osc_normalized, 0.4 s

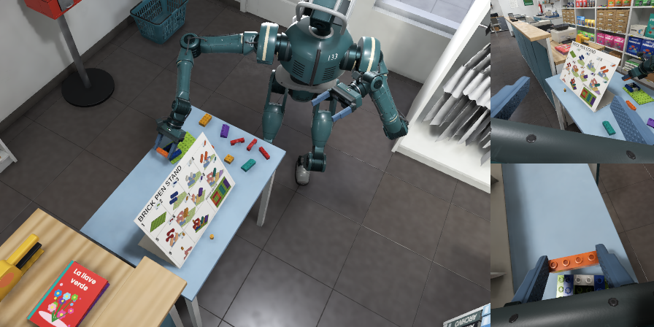R 513 -573 75, 60 -29 -74, -44 -90 1, 62. L 446 32 402, 63 -75 -20, -77 -56 -31, 110. Base. Camera 1392 -167 1447, -54 -4 -84, -15 99 5

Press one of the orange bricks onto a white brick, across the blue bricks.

[-0.134, 0.022, -0.080, -0.008, -0.005, -0.259, 0.02, 0.000, 0.000, 0.000, 0.000, 0.000, 0.000, -1.00, 0.000, 0.000, 0.000]
